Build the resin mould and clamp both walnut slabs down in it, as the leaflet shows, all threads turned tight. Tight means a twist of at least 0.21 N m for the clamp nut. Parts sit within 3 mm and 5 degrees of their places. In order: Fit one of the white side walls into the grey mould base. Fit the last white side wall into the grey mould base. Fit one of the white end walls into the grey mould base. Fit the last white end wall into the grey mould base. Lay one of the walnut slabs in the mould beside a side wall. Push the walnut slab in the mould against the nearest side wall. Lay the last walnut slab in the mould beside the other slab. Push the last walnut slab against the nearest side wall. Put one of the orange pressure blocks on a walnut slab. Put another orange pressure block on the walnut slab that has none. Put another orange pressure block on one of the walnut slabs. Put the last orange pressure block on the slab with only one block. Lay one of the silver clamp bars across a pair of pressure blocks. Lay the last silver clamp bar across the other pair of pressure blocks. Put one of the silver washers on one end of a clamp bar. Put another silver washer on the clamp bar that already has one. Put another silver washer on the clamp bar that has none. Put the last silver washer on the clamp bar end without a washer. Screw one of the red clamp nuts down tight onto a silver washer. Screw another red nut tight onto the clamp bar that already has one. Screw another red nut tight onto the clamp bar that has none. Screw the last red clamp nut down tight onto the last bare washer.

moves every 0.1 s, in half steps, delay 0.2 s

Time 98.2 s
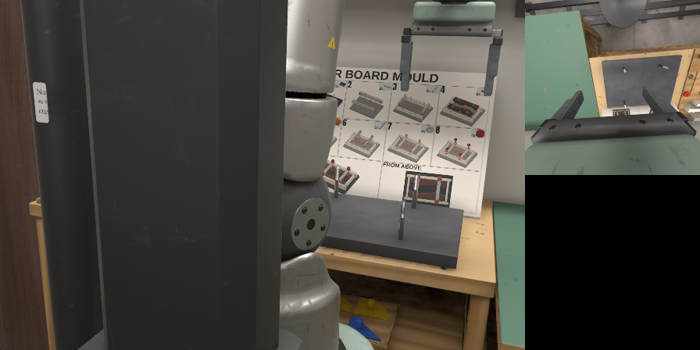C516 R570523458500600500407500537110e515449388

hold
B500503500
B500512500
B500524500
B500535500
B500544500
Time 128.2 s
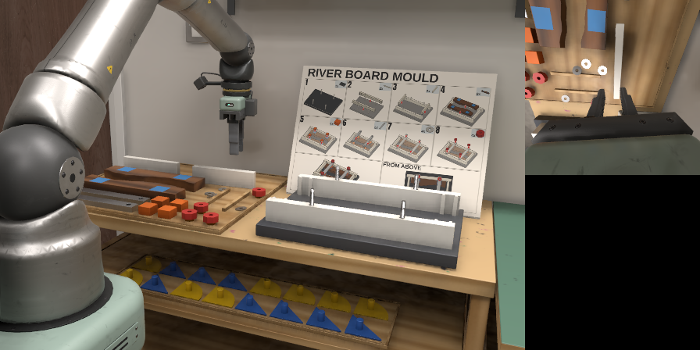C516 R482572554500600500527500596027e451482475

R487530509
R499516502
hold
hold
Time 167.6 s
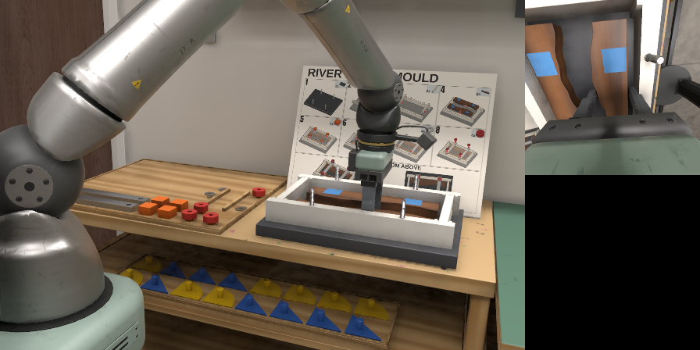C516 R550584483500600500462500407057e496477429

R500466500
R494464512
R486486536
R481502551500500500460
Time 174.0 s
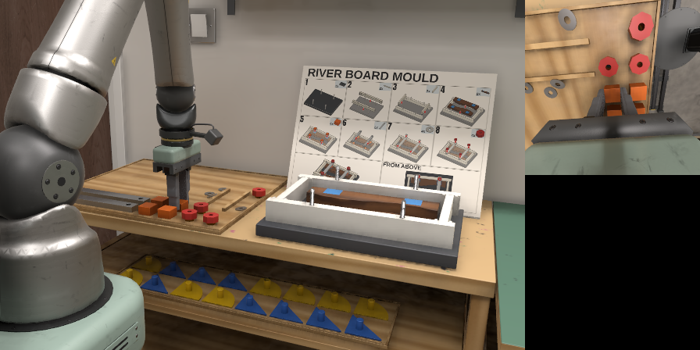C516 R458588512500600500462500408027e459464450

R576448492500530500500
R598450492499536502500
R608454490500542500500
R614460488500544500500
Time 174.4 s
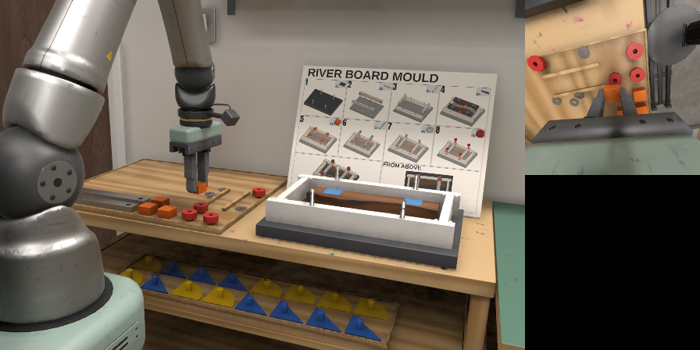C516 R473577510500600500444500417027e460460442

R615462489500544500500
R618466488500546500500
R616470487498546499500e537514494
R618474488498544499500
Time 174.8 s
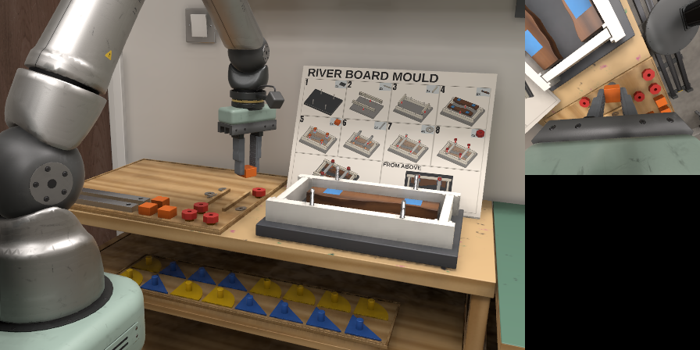C516 R499568507499600500419499442027e466461439

R620478489500544500500
R618480488501546498500
R619484486501548498500
R620492489500548500500
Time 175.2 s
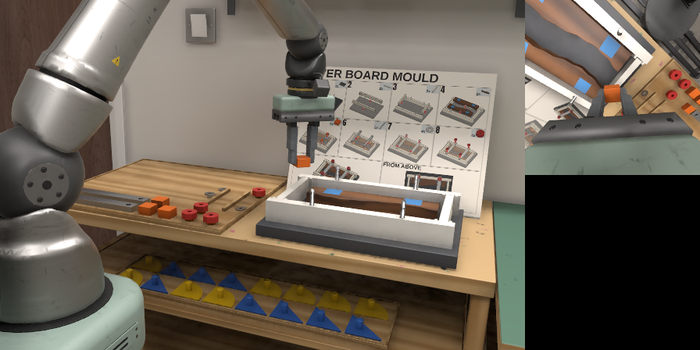C516 R526563505499600500404499474027e476466440

R621496487500546500500
R621500487499546497500
R620502489501546498500
R611508489501542498500
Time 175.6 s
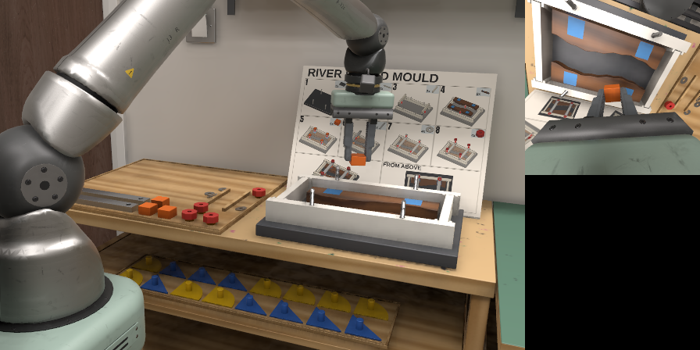C516 R553561502499600500401500510027e488477444

R595514490501536498500
R559522494501524498500
R526530497500510500500
R506518501
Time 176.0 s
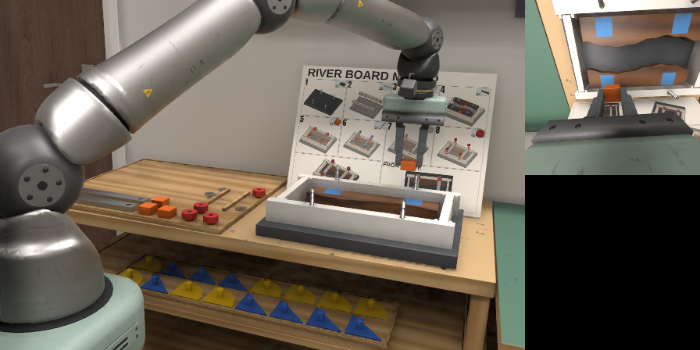C516 R573565500500600500407500537027e500493448

R502506501
hold
hold
R500514500501500498500
R500528500
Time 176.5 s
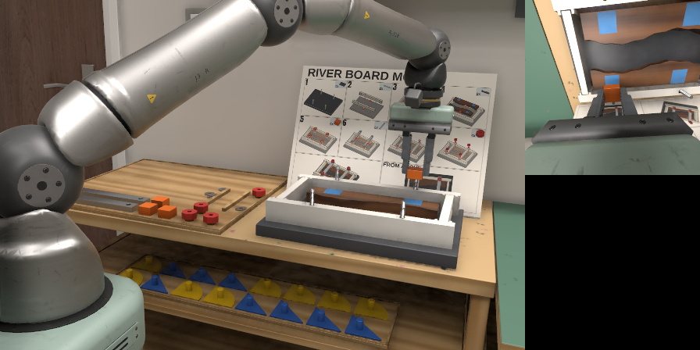C516 R574567500500600500407500537027e501494449

R500542500
R500548500
R500542500
R500530500
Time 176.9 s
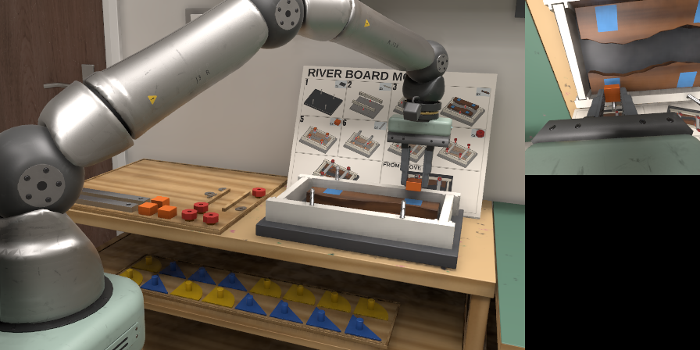C516 R574576500500600500407500537027e502496449

R500516500
R500506500
hold
hold
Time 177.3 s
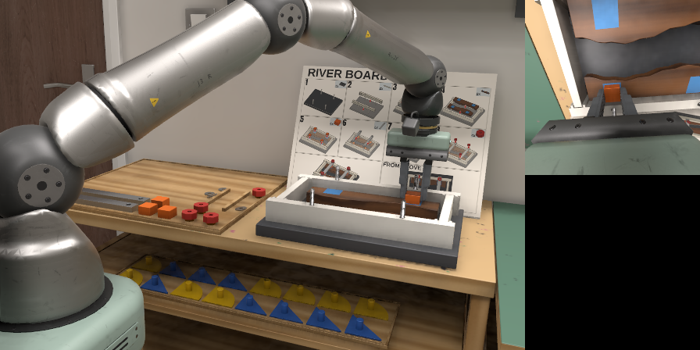C516 R574580500500600500407500537027e502497449

R500500500
hold
hold
hold
R500500500500500500510
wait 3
R500494500
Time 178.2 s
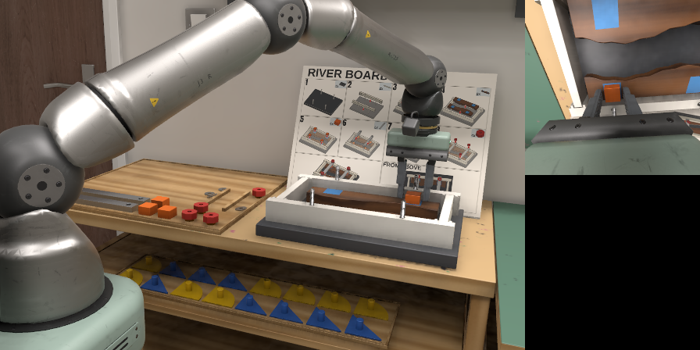C516 R574580500500600501407500537037e502497449

R497478501
R482460500
R451446500
R419450501
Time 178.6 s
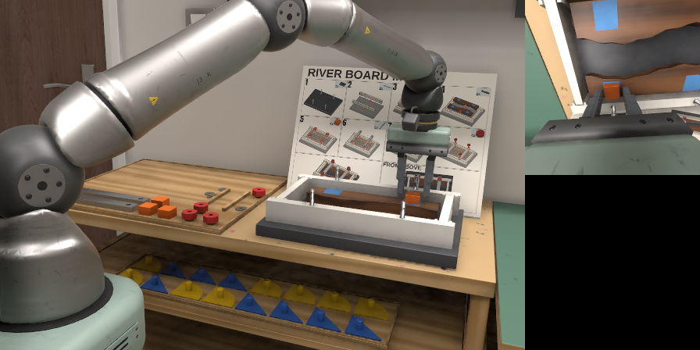C516 R572575500500600501407500537037e501494449

R394474502
R380500502500500500497
R376510502
R376510502
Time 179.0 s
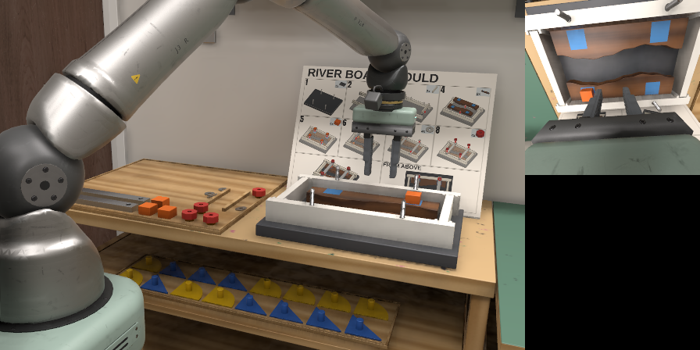C516 R550569500501600501407501537035e486476445

R376512502
R377512500499500502500
R377512500
R376510502499500502500
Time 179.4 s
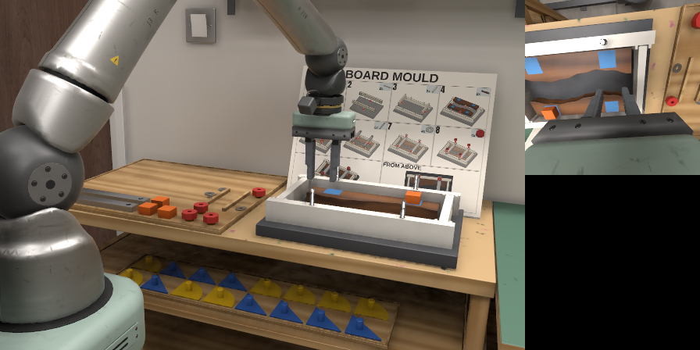C516 R522572500501600501407501538034e471465442

R376510502
R376512502
R376512502
R376512502499500502500
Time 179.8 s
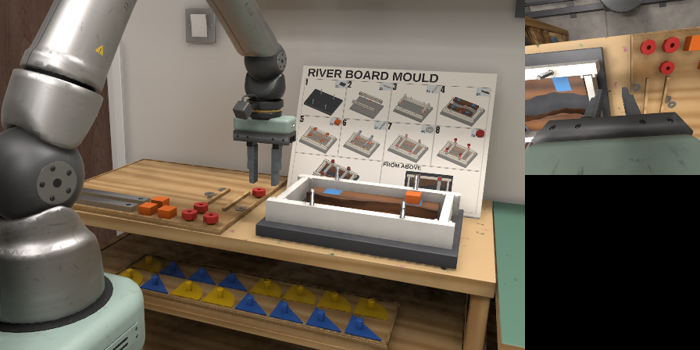C516 R494574501501600501407500538034e458459440

R376512502
R378514501
R390520500
R411526502
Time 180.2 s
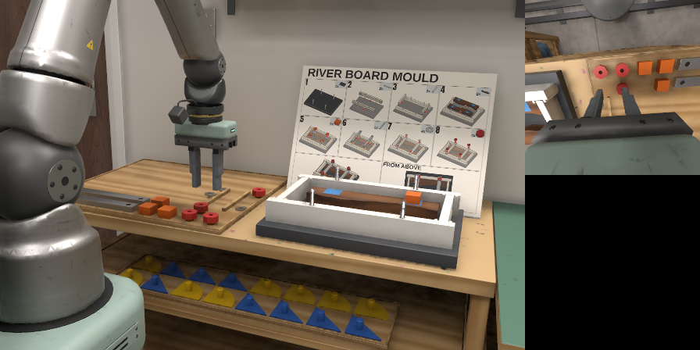C516 R467577501500600500407500538034e448456439

R448530501
R480528499
hold
hold
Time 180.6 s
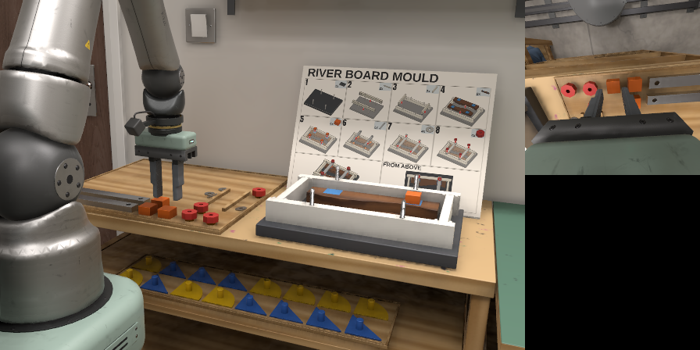C516 R454583501500600500407500538034e444456442

hold
hold
R499510502
R499518502
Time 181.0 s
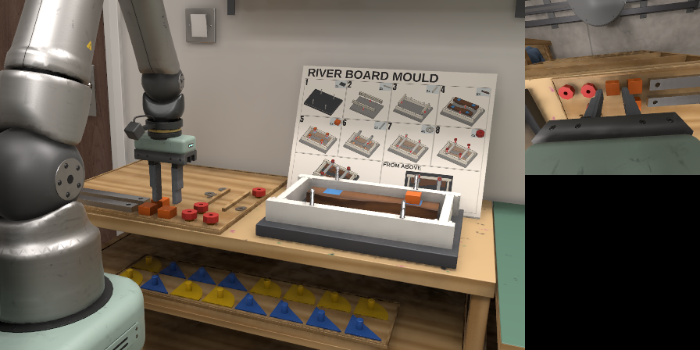C516 R454584501500600500407500538034e445457442

R500526500
R501528498
R500520500
R500508500
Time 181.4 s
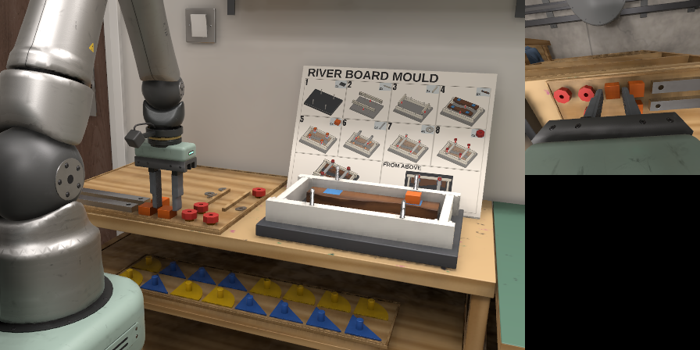C516 R454589501500600500407500538034e446459446

R500502500
hold
R500500500500500500466
hold
hold
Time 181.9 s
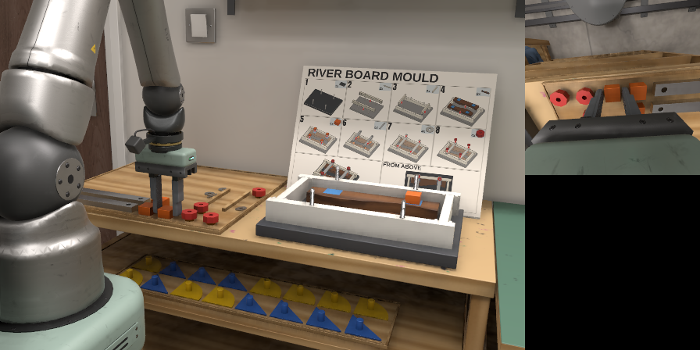C516 R454590501500600500407500538034e446459447

hold
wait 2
R503482499
R513464497
R539452489
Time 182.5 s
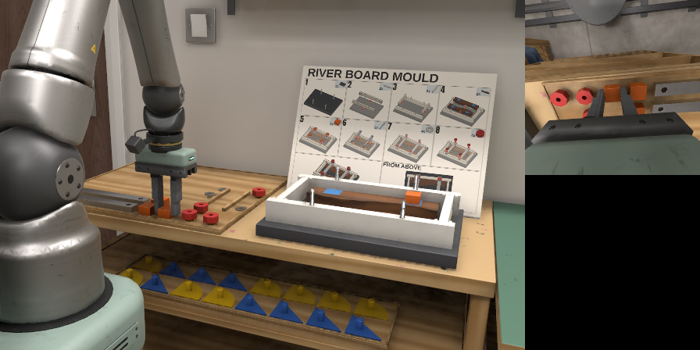C516 R454589501500600500407500538027e446458446

R570448482
R590448476
R601454473
R608460472
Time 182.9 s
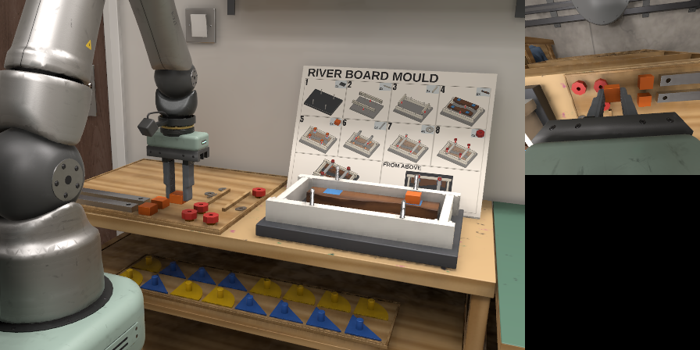C516 R465579498500600501407500538027e448455436

R611462471
R609466470
R609470470
R611474471
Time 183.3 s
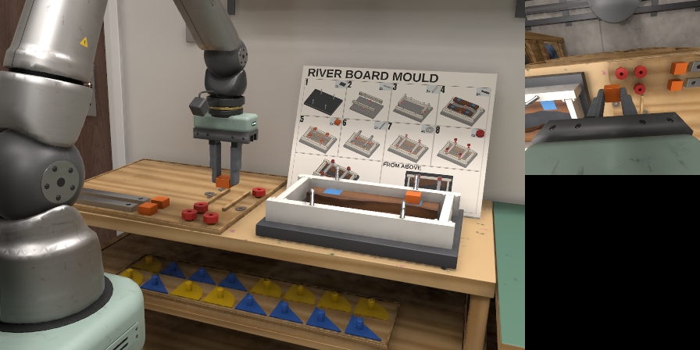C516 R489569492500600501407499538027e453454431

R614476470
R614480470
R614486470
R614492470
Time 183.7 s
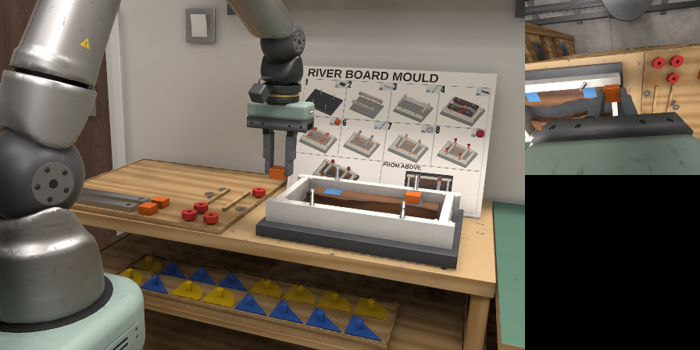C516 R514563485500600500407499538027e462457431

R614496470
R615498469
R612500469e569538501
R604508472
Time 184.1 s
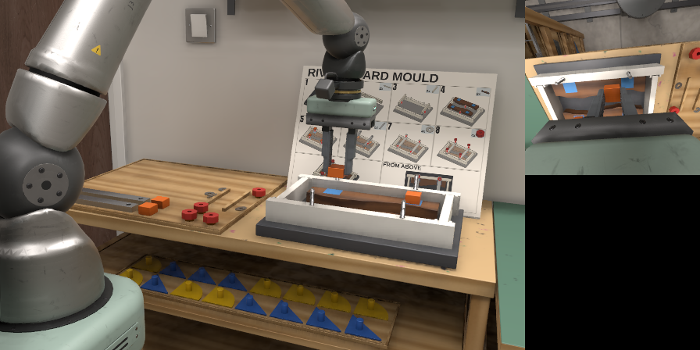C516 R540562478499600500407499538027e475463433

R589516475
R555524485
R523526494
R504518500
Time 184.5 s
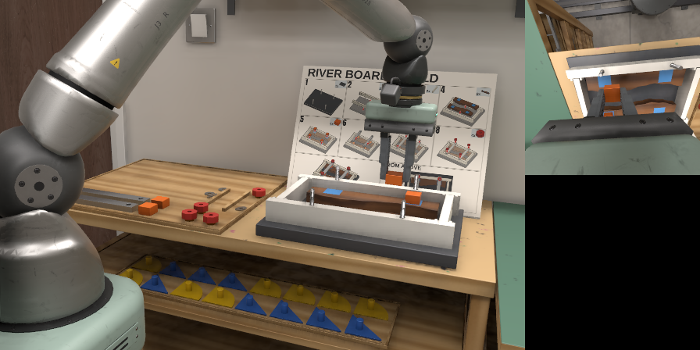C516 R561564472499600500407499538027e488472434

R500506500
hold
hold
R500514500
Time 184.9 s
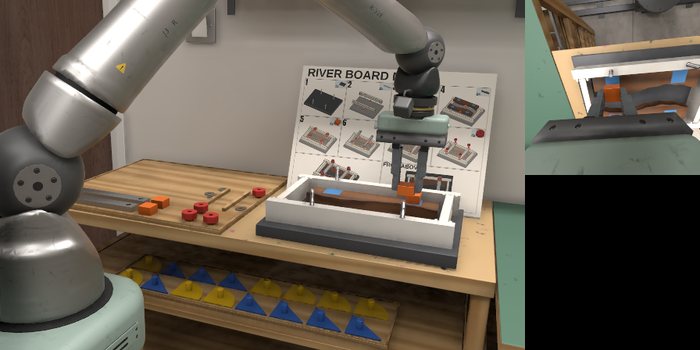C516 R563567472500600500407500538027e489472434

R499528502
R499542502
R498548499
R500542500
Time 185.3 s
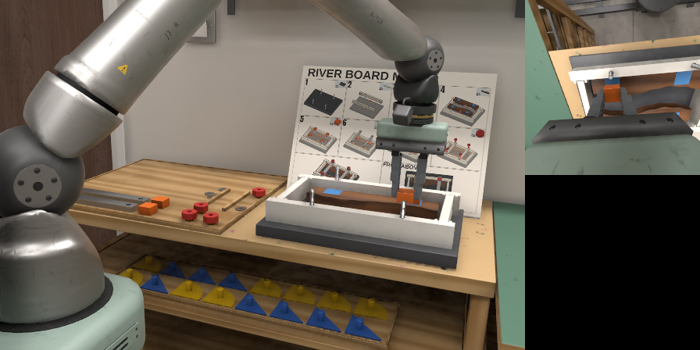C516 R563571472500600500407500538027e490473434

R500530500
R500516500
R500508500
hold
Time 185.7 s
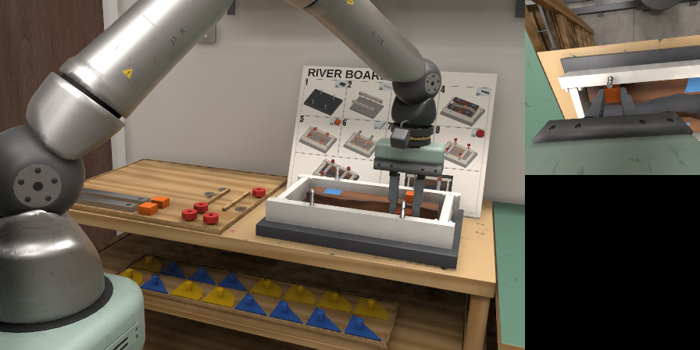C516 R563580472500600500407500538027e493477436

hold
R500502500498500499510
hold
hold
hold
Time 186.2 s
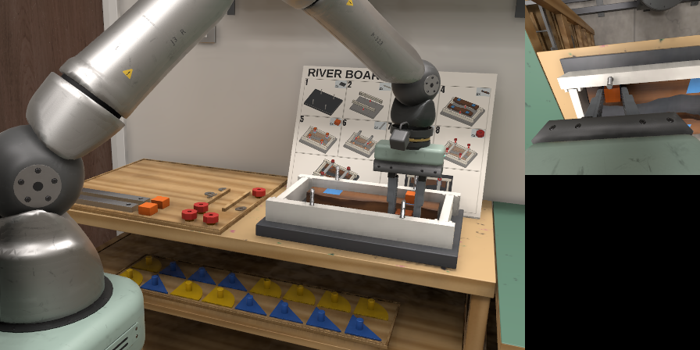C516 R563580472500600500407501538037e493477436

R497490501
R497470501
R478452509
R446442522
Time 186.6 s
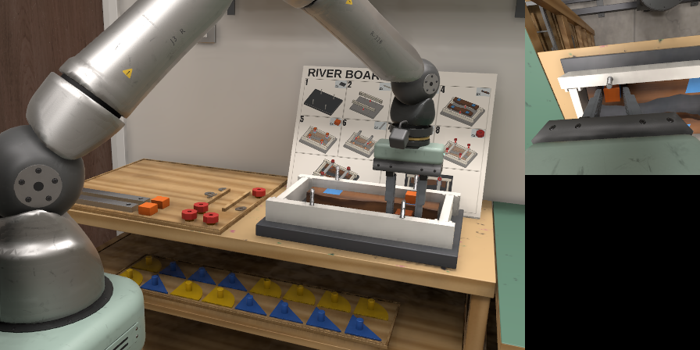C516 R562577472500600500407501538037e491475436

R416454533
R395482539
R383504544499500502497
R381510545
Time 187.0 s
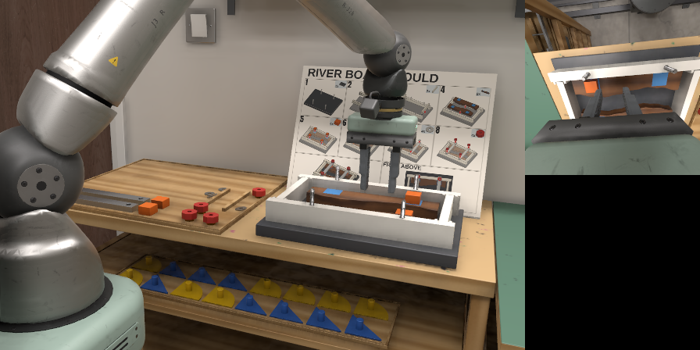C516 R545568479501600500407501538037e479466435

R382512543
R383512544
R383512546
R381512545
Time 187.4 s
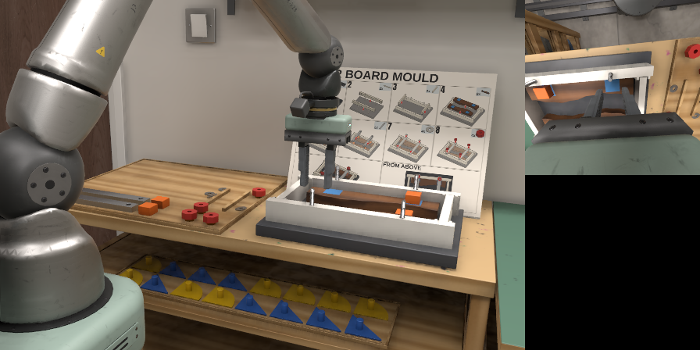C516 R518571489500600499407501538034e466460437

R381512545
R383512546
R383512546502502501500
R381512545
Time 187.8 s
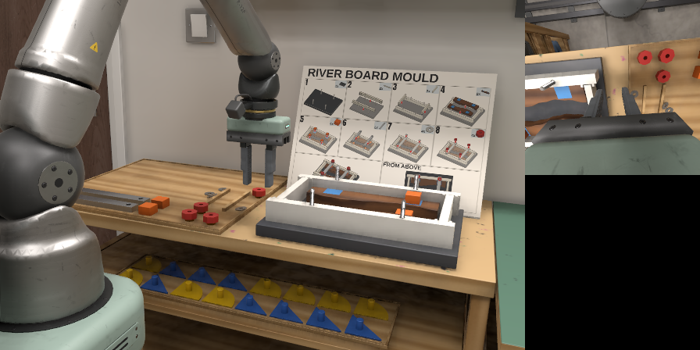C516 R492574499500600499407501538034e456458440

R382512543
R383512546
R386514543
R395520539
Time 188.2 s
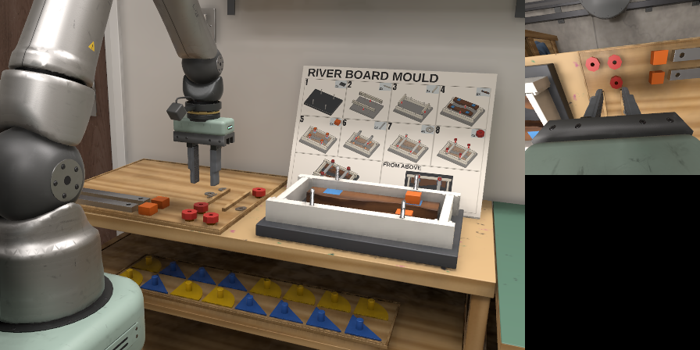C516 R465576509500600500408500539034e447458444

R422526530
R458532517
R486526506
R497512501
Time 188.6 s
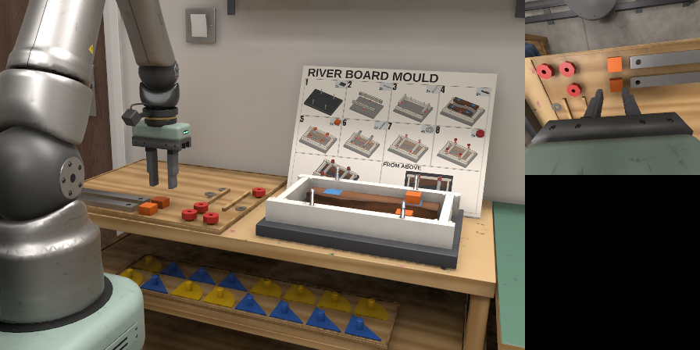C516 R448582516500600500408500539034e442461451

hold
hold
R500508500
R500520500
